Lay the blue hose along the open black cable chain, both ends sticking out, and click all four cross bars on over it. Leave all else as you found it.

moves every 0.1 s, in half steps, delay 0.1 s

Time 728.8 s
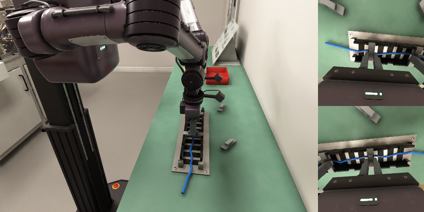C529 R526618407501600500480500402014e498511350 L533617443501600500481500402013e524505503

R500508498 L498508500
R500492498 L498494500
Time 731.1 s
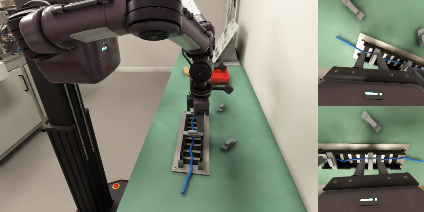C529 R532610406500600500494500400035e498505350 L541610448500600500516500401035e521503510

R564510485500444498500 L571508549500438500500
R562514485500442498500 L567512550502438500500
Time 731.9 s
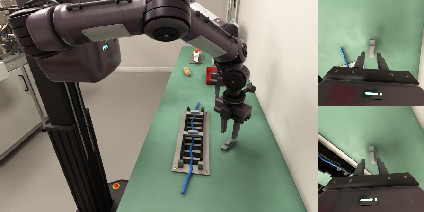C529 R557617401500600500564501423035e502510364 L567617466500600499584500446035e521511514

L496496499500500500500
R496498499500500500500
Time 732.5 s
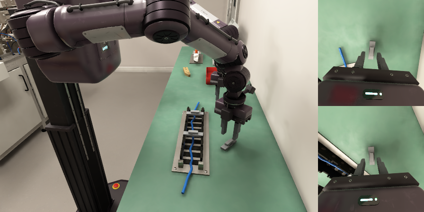C529 R557618401500600500566500425035e503510364 L568618467500600500585500447035e521512514

R495498497 L497496495
hold
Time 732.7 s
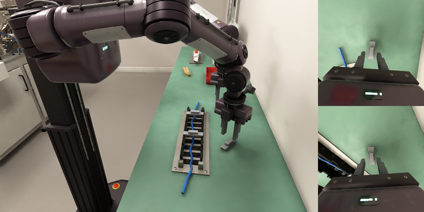C529 R557618401500600500566500425035e503510364 L568618467500600500585500447035e522512514

hold
hold
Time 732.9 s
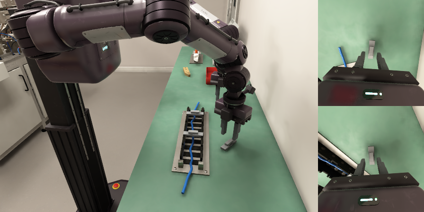C529 R557618401500600500566500425035e502510364 L568618466500600500585500447035e522512513

R497514496500502500500 L497512496
R499528494500504500500 L499526494
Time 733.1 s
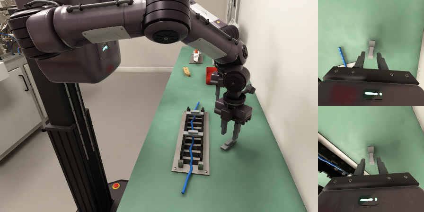C529 R557618401500600500565500424035e502510364 L568618466500600500585500447035e522512513

R497532495 L499532496
R497526496500502500465e503538504 L497528496500500500465
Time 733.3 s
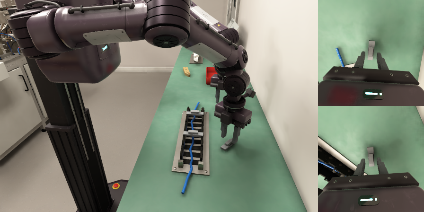C529 R557622400500600500564500423035e503512364 L568622466500600500585500447035e522514512

R496518499 L498516498
L496506499
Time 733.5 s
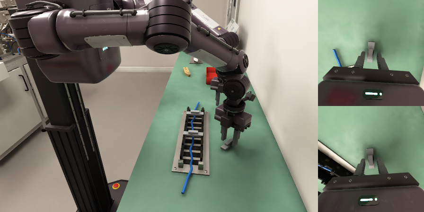C529 R557625400499600500564500423035e503516364 L568625465499600500585500447035e523516511

hold
R498498498
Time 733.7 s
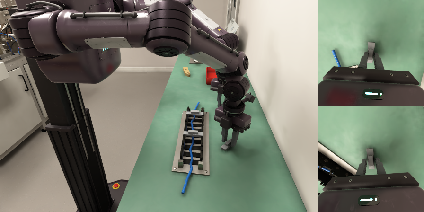C529 R557625400499600500564500423020e503517364 L568625465500600500585500447013e523517511

hold
hold
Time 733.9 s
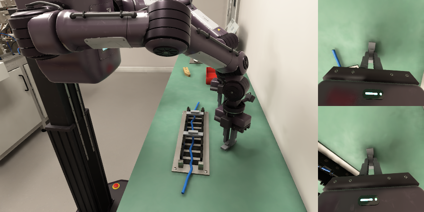C529 R557625400500600500564500423013e503517364 L568625465500600500585500447013e523517511

hold
hold
R496482499 L498482498
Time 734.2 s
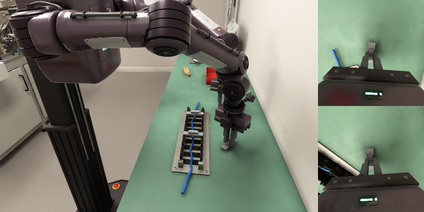C529 R557625400499600500564500423013e503517364 L568625465500600500585500447013e523517511

R493462497500506500500 L496464499500504500500
R482440493500524498500 L488446492500520500500
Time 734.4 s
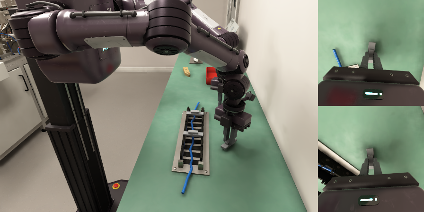C529 R557623400500600500563500423013e503516364 L568623465500600499585500447013e522516511

R463430489502544500500 L480438480500536500500
R437438480502558500500 L459440459502548500500e500458488
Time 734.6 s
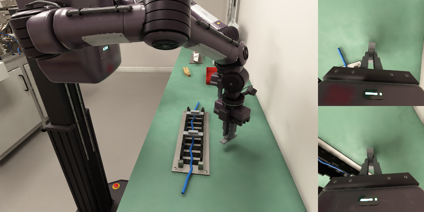C529 R555616400500600500554500416013e502513360 L567617464500600499579500439013e522513513

R415458472500562500500 L441450441502556500500e502462479
R402478469500564502500 L430470428500560500500e506474468
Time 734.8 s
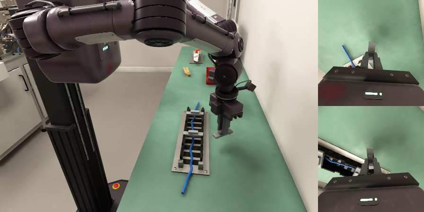C529 R547610398501600500533500406013e499509352 L562611459500600500566500424013e521508513

R400490469500564502500 L425486423500560500500e508482460
R407502474500556502500 L424496426500558500500e509488455
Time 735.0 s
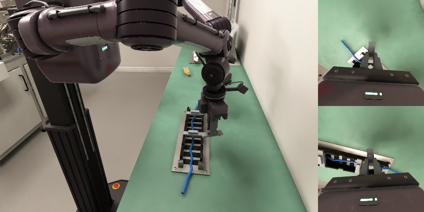C529 R536608394500600500509500400013e495509343 L554608451500600500546500411013e522504510

R422510479500546502500 L426496425500560500500
R450518486500528500500 L428496425500558500500
